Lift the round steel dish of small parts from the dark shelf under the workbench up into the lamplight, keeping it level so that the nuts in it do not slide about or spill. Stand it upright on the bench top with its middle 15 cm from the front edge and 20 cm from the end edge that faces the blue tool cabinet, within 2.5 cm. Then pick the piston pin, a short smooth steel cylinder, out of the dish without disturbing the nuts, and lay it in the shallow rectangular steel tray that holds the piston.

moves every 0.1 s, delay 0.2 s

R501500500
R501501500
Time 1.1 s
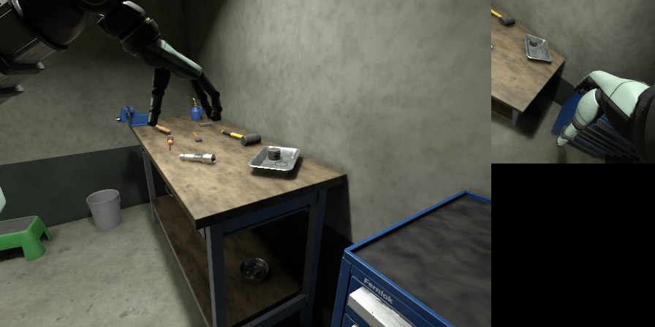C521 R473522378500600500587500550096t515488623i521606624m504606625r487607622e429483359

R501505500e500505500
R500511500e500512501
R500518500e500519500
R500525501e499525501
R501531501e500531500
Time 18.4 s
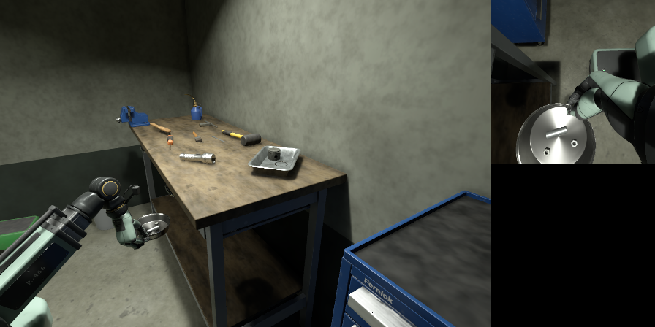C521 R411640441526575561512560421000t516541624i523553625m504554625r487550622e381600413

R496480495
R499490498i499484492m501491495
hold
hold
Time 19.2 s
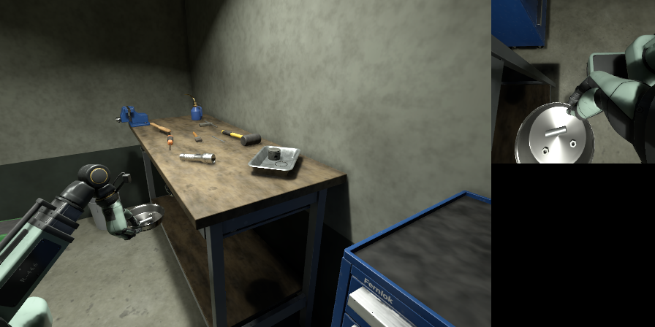C521 R408629438526575561512560421000t516542624i521554625m504554625r488549622e379590410

R500487499e500488498
R500479499e500480498
R500472499e500473498
R501466500e501467499
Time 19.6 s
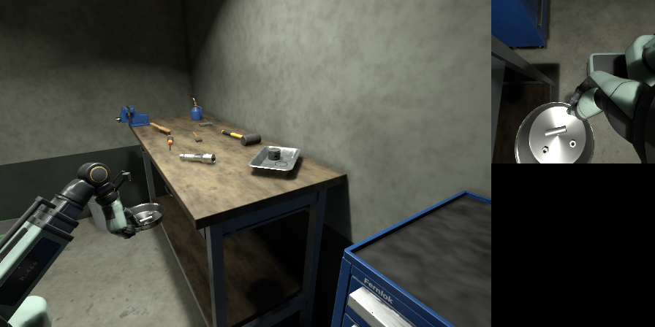C521 R408627438526575561512560421000t516542624i521554625m504554625r488549622e379588411

R501461500e501462500
R501460500e501462499
R500465499t504529485i499485493r500497498e501466499
R500468499e500469499
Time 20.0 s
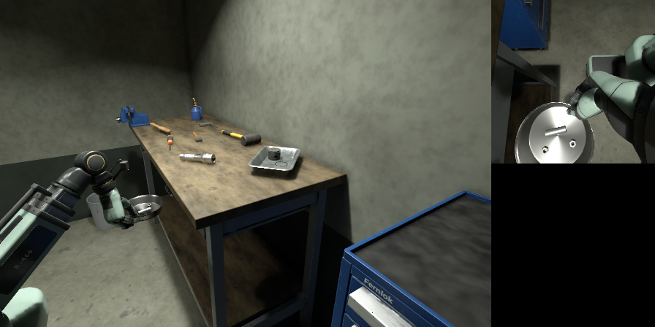C521 R408617438526575561512560421000t516542624i521554625m504554625r488549622e379579411

R501469499e500470498
R501469500i497488495e501470499
R501468500e501468499
R501468500e500469499
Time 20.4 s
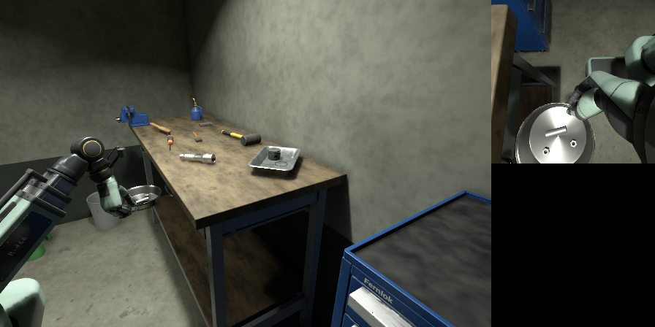C521 R408607438526575561512560421000t516542624i524553625m504554625r487550621e379569411

R500469500t504528486i498485494e500470499
R500469499e500470499
R500468499e500469498
R501468499i497487494e501468498
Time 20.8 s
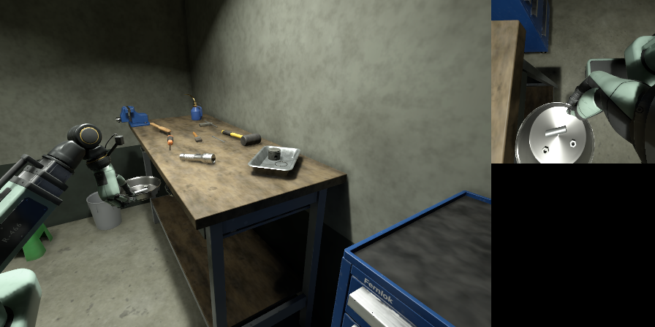C521 R408598438526575561512560421000t516542624i523553625m504554625r487550621e379560411

R501468500e501469499
R501471500e501471498
R501477500e501477498
R500484499
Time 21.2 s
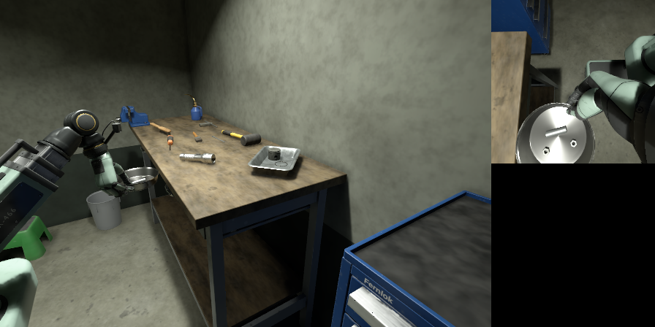C521 R408588438526575561512560421000t516542624i523553625m504554625r487550621e379550411

hold
R500495499
hold
hold
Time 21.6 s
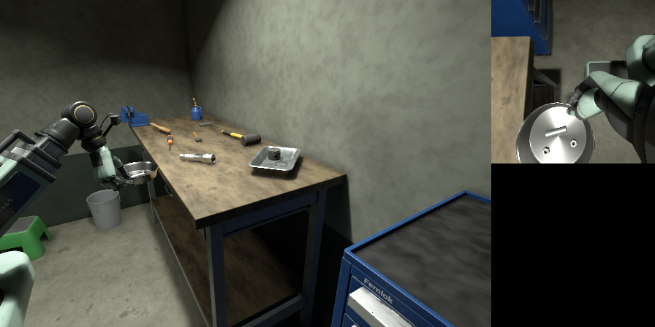C521 R408584438526575561512560421000t516542624i523553625m504554625r487550621e379544410

Ri497486494r501496498
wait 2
R509498501
R518498502
R534498505502500501500
R547498507
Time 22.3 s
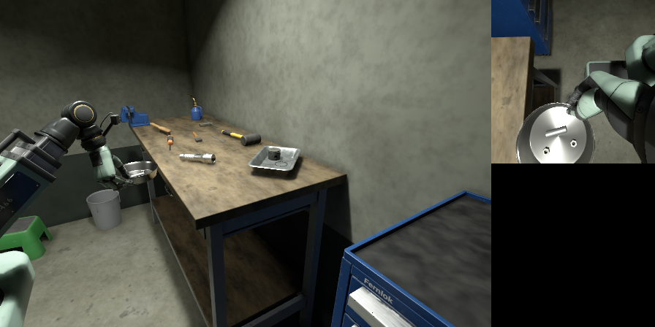C521 R409584438526575561512560421000t516542624i524553625m504554625r487550621e379544411

R559497509i496485493
R567497510501500500500
R572497511
R574497512
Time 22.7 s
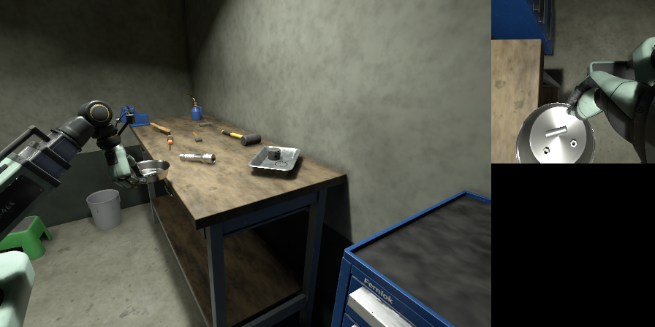C521 R423584440525575562512561421000t516542624i523553625m504554625r487550621e394543414

R575497512
R575496511
R574497511
R572497511
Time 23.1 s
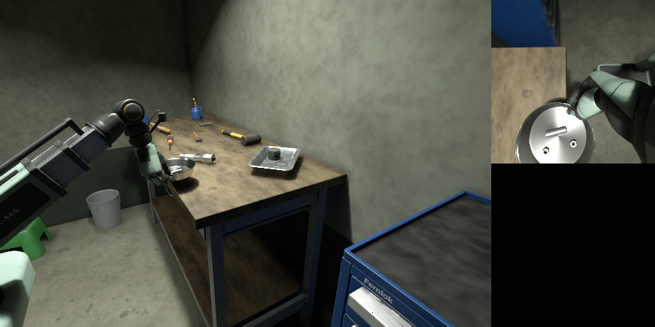C521 R443583444525575562512561421000t516542624i522553625m504554625r487549621e409541418

R565501510
R555505508500500500500
R539511506498500500500
R524513504
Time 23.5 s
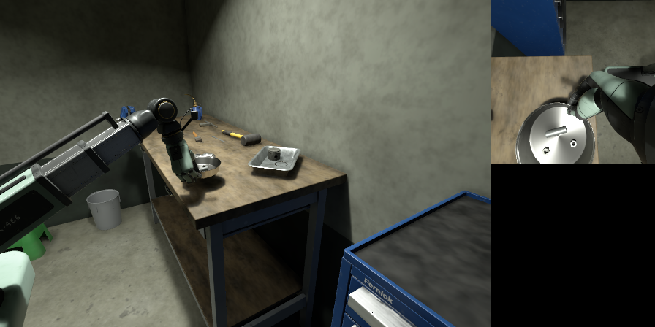C521 R465583448525575562512561421000t516542624i522553625m504554625r487549621e428540423

R512511502498501500500
hold
hold
Ri497484492
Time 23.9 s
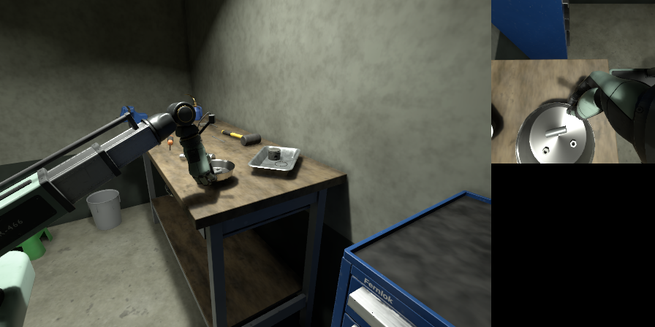C521 R475587449525576560512559420000t516542624i522553625m504554625r487549621e438542426

hold
hold
R500500499
R500502499501500499500
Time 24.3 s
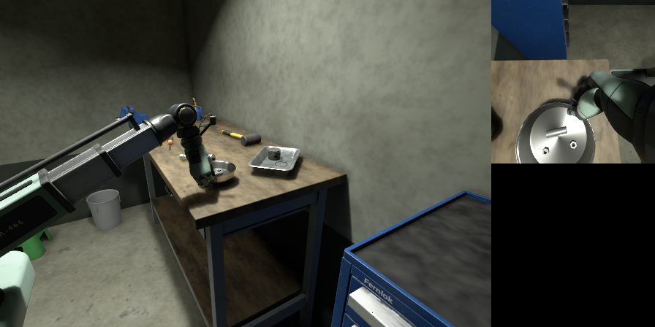C521 R475588449525577559511558419000t514542624i516554625m504554624r487548621e438543427

R499504499
R499506499
R500506499
R500506499i503482492r501499500
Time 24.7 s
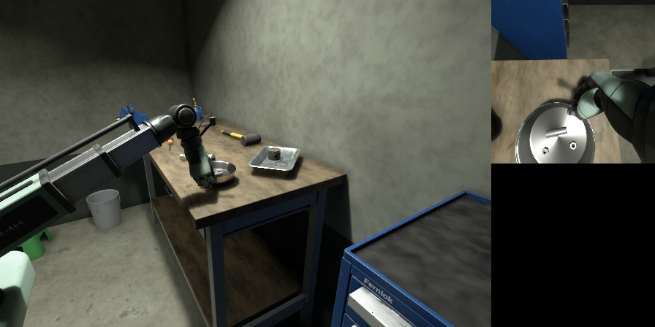C521 R475588449526577559511558419000t514542624i517554625m504554624r487548621e438544427

R500506499
R500506499
R500507499
R500498500
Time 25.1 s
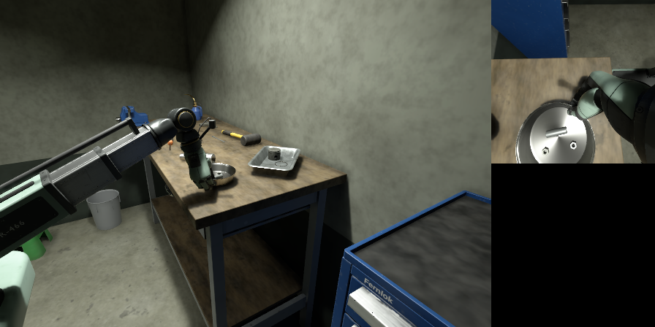C521 R475591449526576559511558419000t514542624i517554625m504554624r488549621e437546426

R501497500
hold
hold
hold
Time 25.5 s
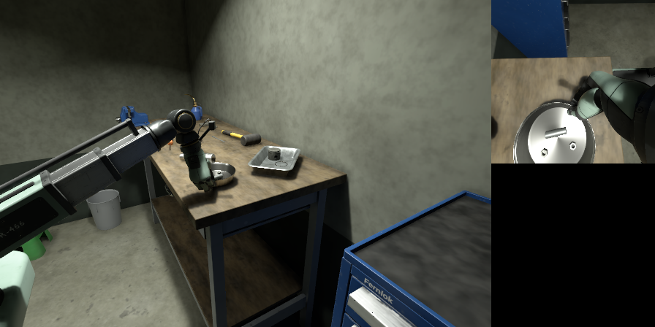C521 R475591449526576559512559420000t514541624i517553625m504553624r488549621e437546426

hold
R500500500500500500500t505525489i503484493m501493497
Rt502511496i501494498m500497499r500499500
Rt499500500i498500500m499500500r500500499
R500499500500500500500t499500500i493502500m500501500r500501500
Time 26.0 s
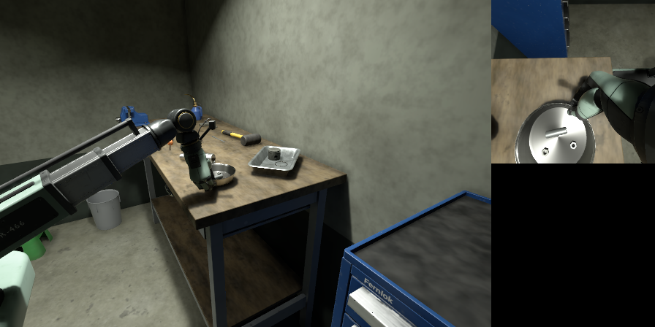C521 R475591449526576559512558420000t514541624i520553625m504554624r488549621e437546426

Rt499500500i498501500m500502500
Rt500500499i499501500r500502500
Rt500499499i499502499m500503500r500503500
R501500499t500493499i499506499m500506500r500508500
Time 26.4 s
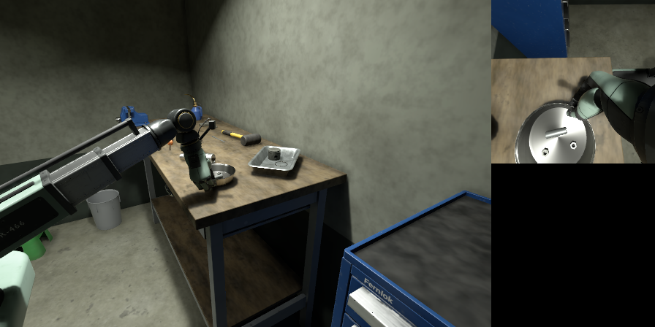C521 R475591449526577559512558419001t514539625i518555625m504555624r488550621e437546426

Rt501488500i500512500m500510501r500510500
Rt501488501i502512501m500511501r500513500
Ri502507501m500507501r500511500
Ri503502500m500503500
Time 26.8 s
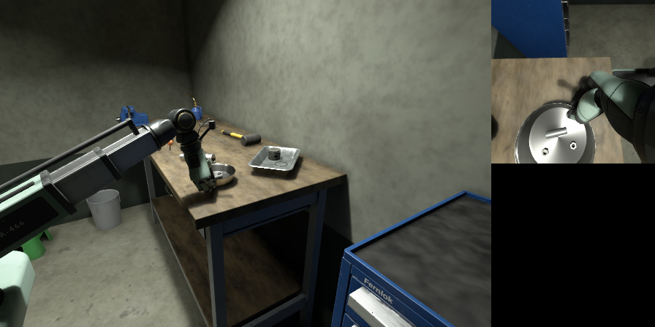C521 R475591449526577559512558419012t514533624i517561624m504561625r488557621e437546426

hold
Ri502500500
R500499500
R500493499
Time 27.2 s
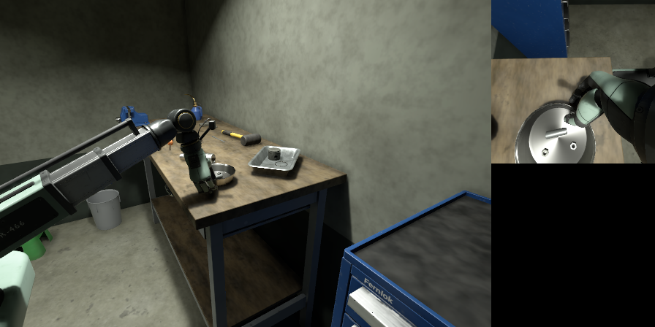C521 R475591449526577559512558419027t515525625i520567625m504568625r488568621e437546426

R500485499
R501473497499499500500
R501464497499497501500
R502465498497493502500
R502471500494487503500
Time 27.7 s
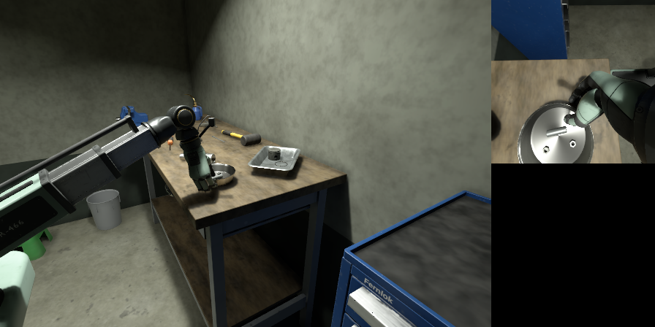C521 R475588449526577559512558419027t515525625i521568625m504568625r488568621e437543426

R504481504489479504500
R505488508485470504500
R505493511481463503500
R505496513479458502500
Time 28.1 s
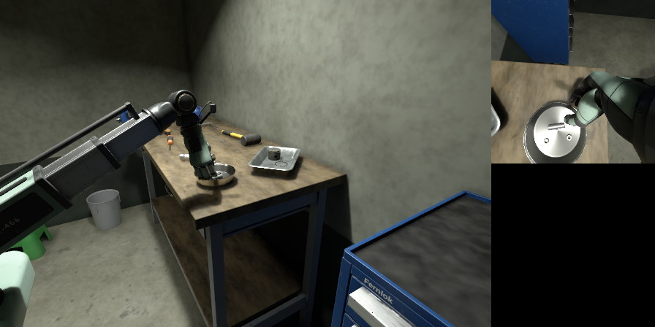C521 R475578449515582556522552418027t515525625i521568625m504568625r488568621e441533429

R504497514478456499500
R504497514477454496500
R503497514478454493500
R502498514479454490500
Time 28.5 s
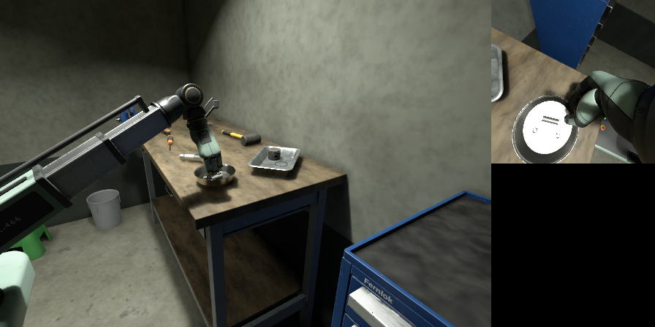C521 R475577452493592538557535425027t515525625i521568625m504568625r488568621e443531437

R501498513481455488500
R500498512484457487500
R500498510487463488500
R499499507491471490500
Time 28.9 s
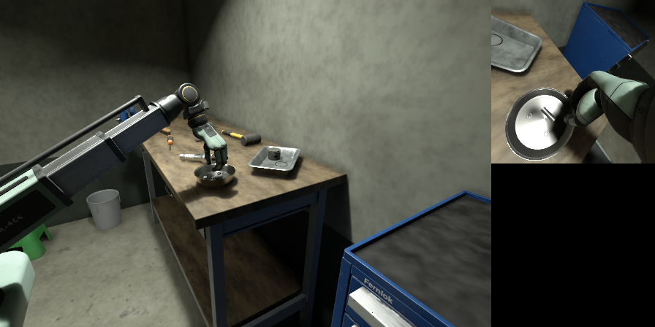C521 R476577455490598515586516452027t515525625i521568625m504568625r488568621e439533441

R500499505494481493500
hold
hold
hold
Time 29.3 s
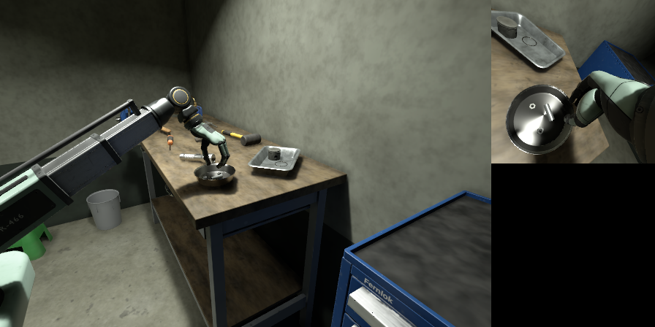C521 R476576457499600500599501485027t515525625i521568625m504568625r488568621e433535441

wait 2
Rt500498500i500504501m500498499
Rt500488502i498515503m501487489r500492496
Rt500474501i496525502m501478473r501476479
Rt501470499i495531498m502478461r502473462
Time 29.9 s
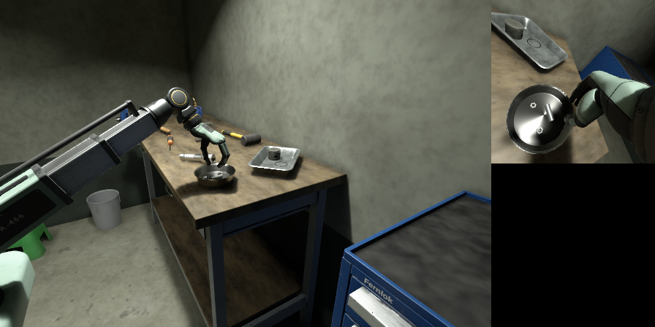C521 R476576457500600499599500487028t515525625i521568625m504567625r488568621e433536441

Rt501473496i496523495m501491464r501483455
Rm501497479r501494469
Rm501500489r501499485
Rm500499495r501499494
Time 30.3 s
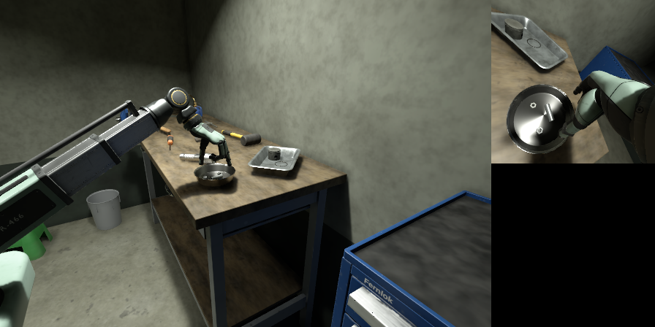C521 R476576457500600499599500487061t515495625i516600626m506543586r490540584e433536441

Ri500501500r500501496
Rr500501497
hold
hold
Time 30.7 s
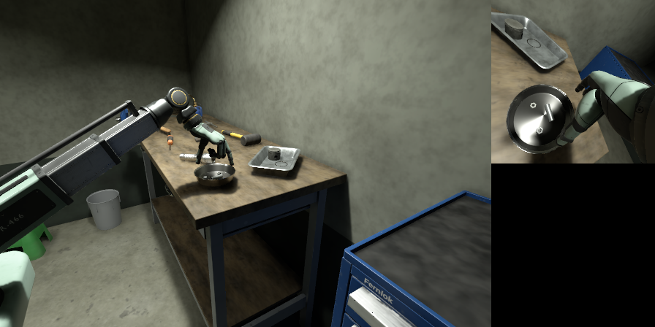C521 R476576457500600499599500487072t515487623i515606623m506543575r490539568e433536441

hold
R500501501500495500500t500509502i500491502
R501502503500489500500t500512502i500487502
R501503506501479500500t500515501i500485501
R501504508501471500500t499513500i499488500
R502505511501464500500t499511500i499490500
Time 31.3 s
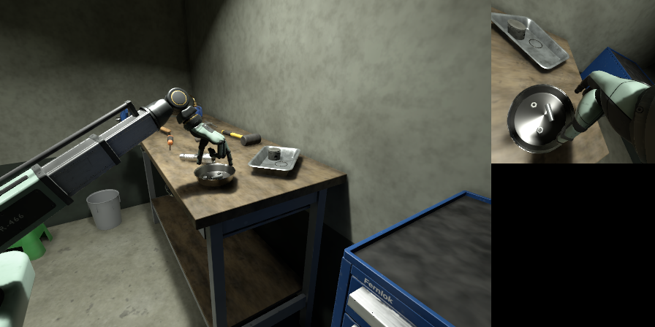C521 R476577458500600499600500491062t516494624i515598625m506543575r490540566e432536440

R502505512501459500500t500504500i500495500
R503505512501458500500t500502500i500499500
R502505512501459500500t500506500i501496500m500500499r500500499
R502506510501465500500t500501500i500499500
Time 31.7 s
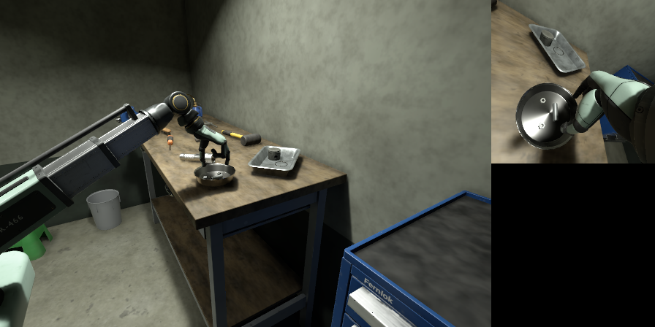C521 R476578461500600500597500524041t515508625i515585625m506543575r490540566e434537435

R502508508501473500500i500498500
R501512505501482500500t500499500i500501500
R501515503501489500500r500500501
R500513501
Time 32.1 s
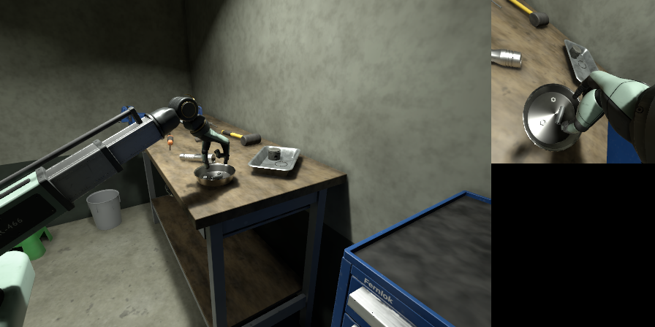C521 R477580464500600500580500560038t515510625i515583625m506543574r490540566e440539430

hold
hold
hold
R501500500
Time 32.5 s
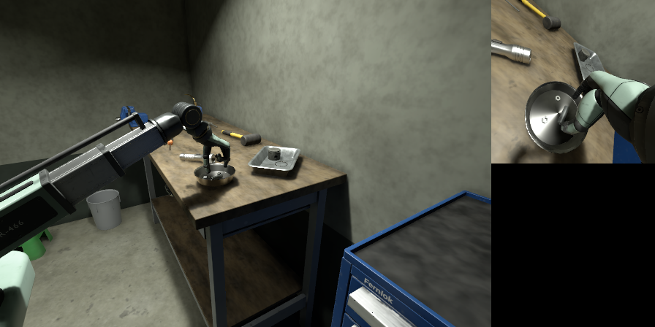C521 R477584465500600501574500567039t515510625i515583625m506543574r490540566e441543428

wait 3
R500501500
R500503499
R499505499500501500500
R499506499
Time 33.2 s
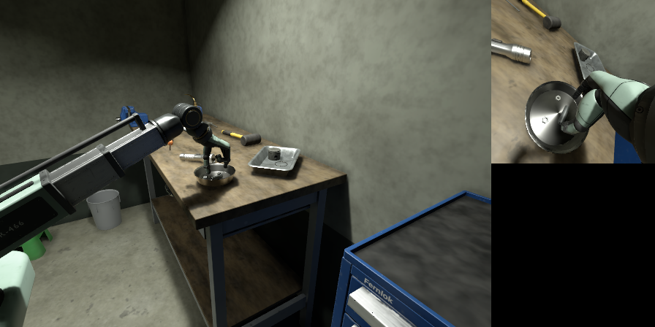C521 R477585465500600501574500567039t515510625i515583625m506543574r490540566e441543428

R499507500
R499508500499501500500
R499508500
R499508499499501500500
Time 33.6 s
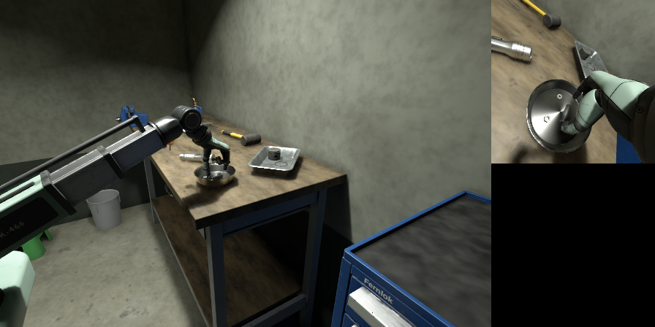C521 R476587465500600501575500567039t515510625i515583625m506543574r490540566e440545428

R499508499500501500500
R500508499
R500507500
R501507500
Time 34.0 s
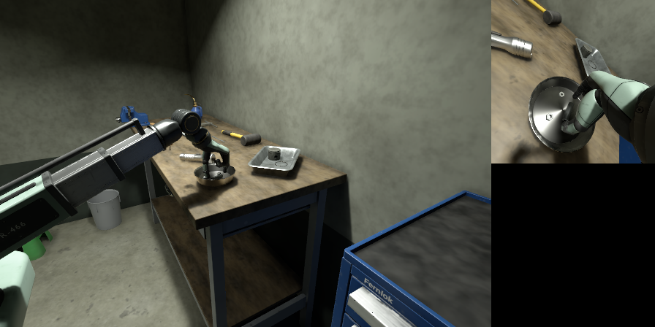C521 R476590465500600500575500566039t515510625i515583625m506543574r490540566e440547429

R501507500
R500507500
R500506499
R500504499
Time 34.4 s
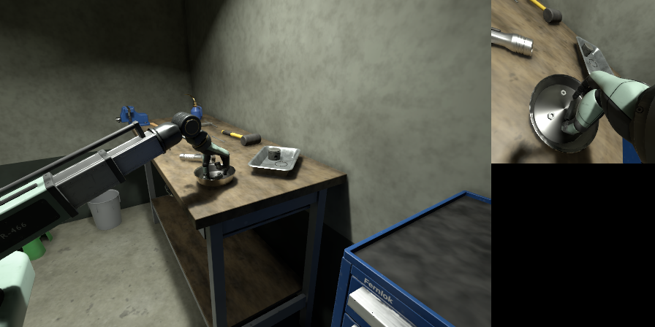C521 R476592465500600500575500566039t515510625i515583625m506543574r490540566e440549429

R501499500
hold
hold
hold
hold
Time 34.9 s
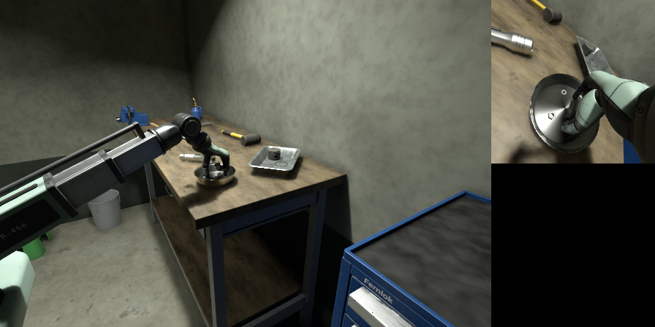C521 R476592465500600500575500566039t515510624i515583625m506543574r490540566e440549429

hold
R500500499t500503500i500496500
Rt500504500i500495500
Rt500504500i500495500
Rt500504500i500495500
Rt500504500i500495500
Ri500495500
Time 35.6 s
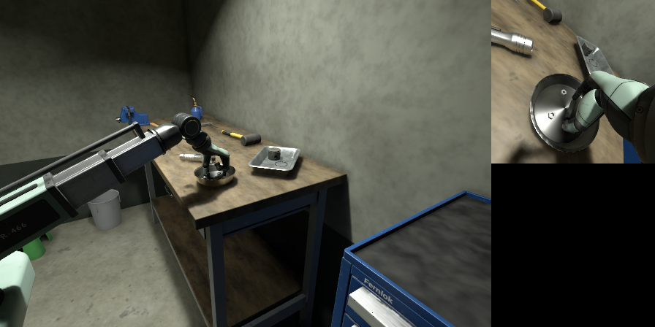C521 R476592465500600500575500566032t515514625i515579625m506543574r490540566e440549428

Rt500504500i500495500
Rt500504500i500495500
Rt500504500i500495500
Rt500500499i500499500
Rt500505499i500494499r500500499
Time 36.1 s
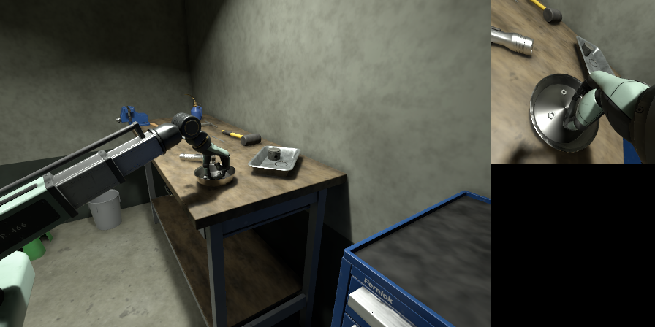C521 R476592465500600500575500566026t515518625i515575626m506543574r490540566e440549428

Rt500509498i501490498m500500497r500500497
Rt501513498i502486497
Rm500500497r500500497
Rt501512499m500500497r500500497
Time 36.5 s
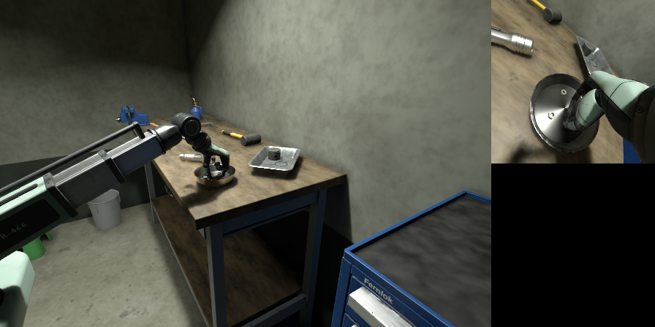C521 R476592465500600500575500566023t515520624i515573625m506543571r490540564e440549428

Rt501512498i501488498m500500497r500500497
Rm500500497r500500497
Rm501500497r500500497
hold
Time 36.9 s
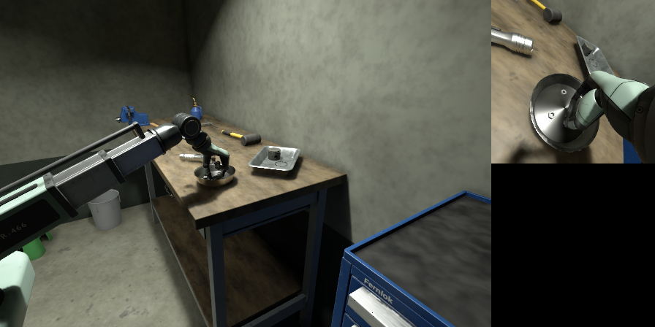C521 R476592465500600500575500566023t515520624i516572625m506543568r490540561e440549428

Rm500500497r500501497
hold
hold
R501494500m500501498r500501499
R501487500
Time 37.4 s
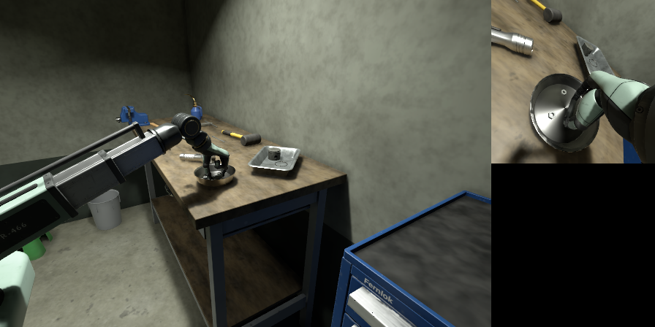C521 R476592465500600500575500566023t515520624i515572625m506543565r490541557e440549428

R502475501
R503466502500501500500m500501500r499501499
R509463504500502500500
R517466508500504500500
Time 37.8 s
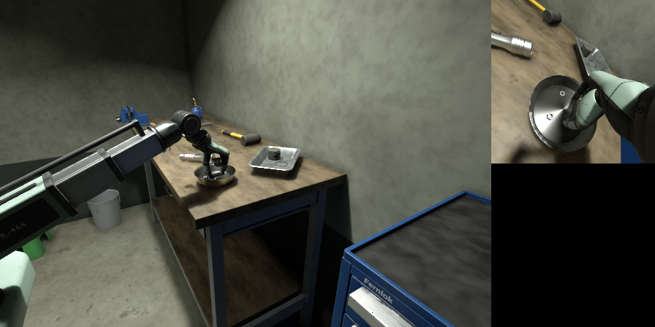C521 R476589465500600500575500566023t515520624i515572625m506544563r490542556e440547429

R529475514500507500500
R540484520500510500500
R551492526500513500500
R558497529500514500500
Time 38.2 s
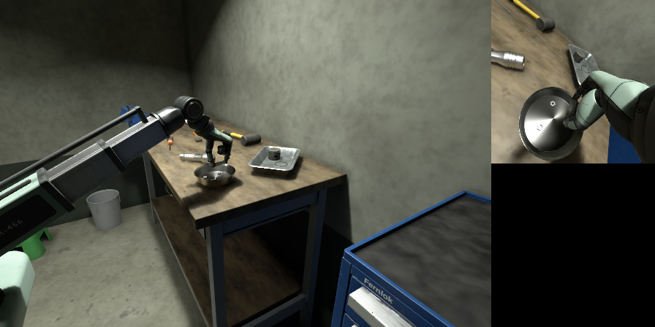C521 R480579467500600500578500563024t515520624i515572625m506545563r489543555e444538432

R562500531500515500500
R563501531500515500500
R564501532500516499500
R563501532500515499500
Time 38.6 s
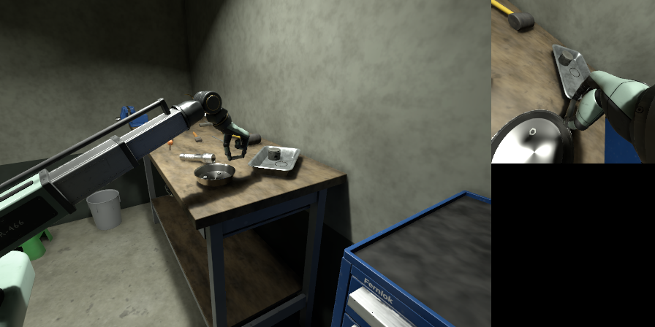C521 R496577476500600500586500552024t515520624i515572625m506545563r489543555e457535443

R561501531500515499500
R557501528500514499500
R548500523500512500500
R536501517500509500500
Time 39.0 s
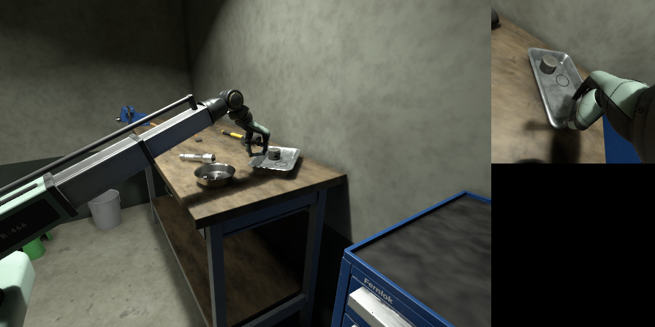C521 R518578487500600500594500535024t515520624i515572625m506545563r489543555e477535460

R522500510
R511499505
R505499502500501499500
hold
